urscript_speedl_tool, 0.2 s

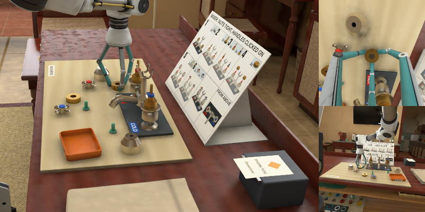R -107 603 1325, 0 100 0, 98 0 -20, 40, tips 0 -27 199, 23 13 199, -23 14 199. Base. Camera 626, 3 45 89, 100 -6 0

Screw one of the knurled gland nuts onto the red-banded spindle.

speedl(in_tool([0.000, 0.000, 0.000, 0.00, 0.00, 0.00]), a=5)
rq_move(218)
set_thumb([0.000, 0.000, 0.000])
set_index([0.000, 0.000, 0.000])
set_middle([0.000, 0.000, 0.000])
set_base([0.000, 0.000, 0.00])
